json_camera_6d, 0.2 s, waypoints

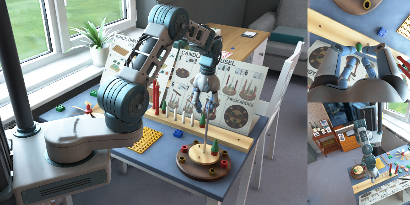R 210 21 1255, -1 87 50, -61 -40 69, 31, tips 0 -25 157, 25 0 157, 0 25 157, -25 0 157. Base. Camera 757, 0 -87 -50
{"arm": {"position": [0.210, 0.021, 1.255], "rotation": [-0.796, 0.296, -0.529, -0.606, -0.397, 0.689], "gripper": 0.031, "thumb": [0.000, -0.025, 0.157], "index": [0.025, 0.000, 0.157], "middle": [0.000, 0.025, 0.157], "ring": [-0.025, 0.000, 0.157]}, "base": [0.000, 0.000, 0.000]}

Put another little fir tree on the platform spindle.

{"arm": {"position": [0.210, 0.036, 1.264], "rotation": [-0.795, 0.296, -0.529, -0.606, -0.398, 0.689], "gripper": 0.031, "thumb": [0.000, -0.025, 0.157], "index": [0.025, 0.000, 0.157], "middle": [0.000, 0.025, 0.157], "ring": [-0.025, 0.000, 0.157]}, "base": [0.000, 0.000, 0.000]}
